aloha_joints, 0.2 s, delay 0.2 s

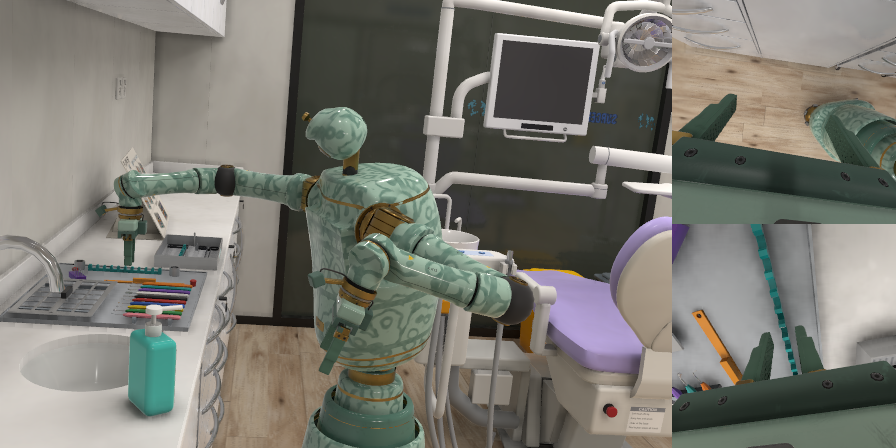R joints 104 51 -94 71 125 -106 67, 596 -400 46, -1 0 -100, -25 -97 0, 28. L joints -54 56 79 139 121 -103 28, 304 444 82, 32 -12 -94, -34 -94 0, 110. Torso joints 231. Base. Camera 784 1687 600, -35 -92 -19, -94 34 9
[-0.939, 0.971, 1.374, 2.426, 2.117, -1.799, 0.487, 1.00, 1.807, 0.897, -1.642, 1.234, 2.187, -1.845, 1.176, 0.26, 0.231, 0.000, 0.000, 0.000]

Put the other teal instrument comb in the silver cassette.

[-0.939, 0.971, 1.373, 2.426, 2.116, -1.799, 0.487, 1.00, 1.768, 0.893, -1.638, 1.227, 2.152, -1.801, 1.154, 0.26, 0.231, 0.000, 0.000, 0.000]
